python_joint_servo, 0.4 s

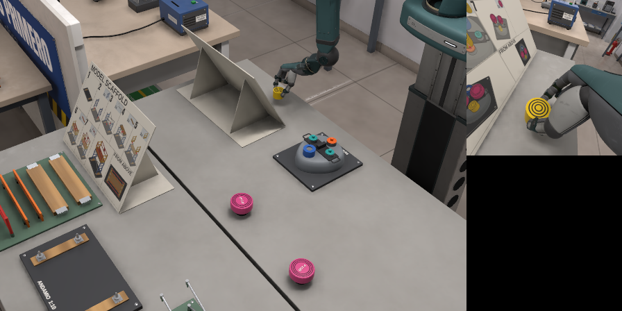R joints 65 86 100 -52 40, 298 -432 58, 45 -6 -89, -10 -99 1, 20, tips 16 21 124, 16 69 125, 7 44 65. Torso joints 923. Base. Camera 1435 915 1269, -43 -62 -66, -82 57 0
arm.servo_j([1.133, 1.507, 1.751, -0.909, 0.699])
arm.gripper.move(0.020)
arm.move_thumb(0.016, 0.021, 0.124)
arm.move_index(0.016, 0.069, 0.125)
arm.move_middle(0.007, 0.044, 0.065)
torso.move(0.923)
base.move(0.000, 0.000, 0.000)

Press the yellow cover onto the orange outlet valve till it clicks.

arm.servo_j([0.999, 1.479, 1.979, -1.104, 0.661])
arm.gripper.move(0.005)
arm.move_thumb(0.019, 0.061, 0.108)
arm.move_index(0.022, 0.030, 0.107)
arm.move_middle(0.007, 0.044, 0.064)
